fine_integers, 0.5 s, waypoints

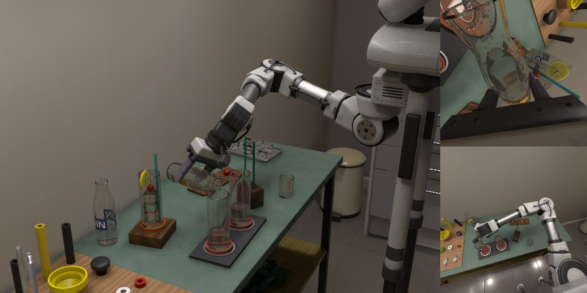R 653 368 1027, 53 26 -81, 37 78 50, 56. Base. Camera -78 1536 1701, 44 -81 -39, -88 -47 -1
65317,36848,102681,7023,25190,5673,5637,0,0,0

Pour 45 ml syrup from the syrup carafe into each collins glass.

65333,36770,103671,6476,24359,5401,4653,5,11,1
